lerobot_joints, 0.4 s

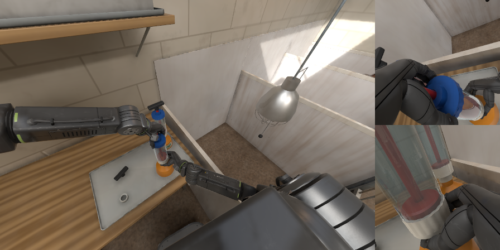R joints 2 28 -42 100 -34 -23 131, 479 -48 946, 41 79 -45, 89 -45 3, 34, tips 13 11 104, 18 58 105, 4 56 105, -10 58 102, -23 58 91. L joints 106 17 -116 105 75 -43 50, 473 -48 1129, -8 8 -99, -68 73 11, 63, tips 14 -3 105, 17 -79 105, 3 -78 105, -11 -74 102, -23 -75 91. Torso joints 898. Base. Camera 126 -33 1568, 62 -28 -73, -41 -91 0
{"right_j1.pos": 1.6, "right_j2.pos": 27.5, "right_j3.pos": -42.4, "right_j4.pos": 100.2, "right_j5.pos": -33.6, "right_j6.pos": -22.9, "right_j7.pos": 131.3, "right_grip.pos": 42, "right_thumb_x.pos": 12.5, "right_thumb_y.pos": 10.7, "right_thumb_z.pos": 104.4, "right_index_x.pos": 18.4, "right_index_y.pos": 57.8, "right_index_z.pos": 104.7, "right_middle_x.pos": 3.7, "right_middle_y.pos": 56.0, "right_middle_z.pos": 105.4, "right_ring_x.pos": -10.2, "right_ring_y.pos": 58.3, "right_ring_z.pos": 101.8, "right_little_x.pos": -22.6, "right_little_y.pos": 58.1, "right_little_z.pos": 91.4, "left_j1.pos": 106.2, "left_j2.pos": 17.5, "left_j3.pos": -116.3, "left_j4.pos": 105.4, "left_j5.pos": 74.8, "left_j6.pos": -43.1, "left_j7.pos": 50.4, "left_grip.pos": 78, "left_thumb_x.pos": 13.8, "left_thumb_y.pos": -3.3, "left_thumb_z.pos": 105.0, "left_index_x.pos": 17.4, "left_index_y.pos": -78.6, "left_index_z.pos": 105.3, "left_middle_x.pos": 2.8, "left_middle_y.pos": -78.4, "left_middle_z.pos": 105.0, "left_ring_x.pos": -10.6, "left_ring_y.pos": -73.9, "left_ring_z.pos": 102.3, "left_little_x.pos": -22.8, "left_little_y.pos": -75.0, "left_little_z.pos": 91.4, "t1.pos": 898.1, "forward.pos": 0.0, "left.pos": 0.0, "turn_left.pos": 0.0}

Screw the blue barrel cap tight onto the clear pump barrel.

{"right_j1.pos": 1.5, "right_j2.pos": 27.4, "right_j3.pos": -42.2, "right_j4.pos": 99.9, "right_j5.pos": -33.7, "right_j6.pos": -22.3, "right_j7.pos": 131.6, "right_grip.pos": 23, "right_thumb_x.pos": 13.2, "right_thumb_y.pos": 46.5, "right_thumb_z.pos": 93.4, "right_index_x.pos": 18.6, "right_index_y.pos": 45.7, "right_index_z.pos": 101.6, "right_middle_x.pos": 4.1, "right_middle_y.pos": 47.4, "right_middle_z.pos": 101.9, "right_ring_x.pos": -10.5, "right_ring_y.pos": 53.9, "right_ring_z.pos": 100.9, "right_little_x.pos": -31.3, "right_little_y.pos": 56.0, "right_little_z.pos": 91.5, "left_j1.pos": 92.4, "left_j2.pos": 18.4, "left_j3.pos": -101.2, "left_j4.pos": 87.4, "left_j5.pos": 113.6, "left_j6.pos": -54.9, "left_j7.pos": -42.4, "left_grip.pos": 59, "left_thumb_x.pos": 13.8, "left_thumb_y.pos": -37.6, "left_thumb_z.pos": 99.1, "left_index_x.pos": 16.7, "left_index_y.pos": -56.6, "left_index_z.pos": 104.4, "left_middle_x.pos": 3.7, "left_middle_y.pos": -65.4, "left_middle_z.pos": 104.2, "left_ring_x.pos": -10.5, "left_ring_y.pos": -73.6, "left_ring_z.pos": 102.3, "left_little_x.pos": -22.8, "left_little_y.pos": -75.7, "left_little_z.pos": 91.6, "t1.pos": 898.1, "forward.pos": 0.0, "left.pos": 0.0, "turn_left.pos": 0.0}
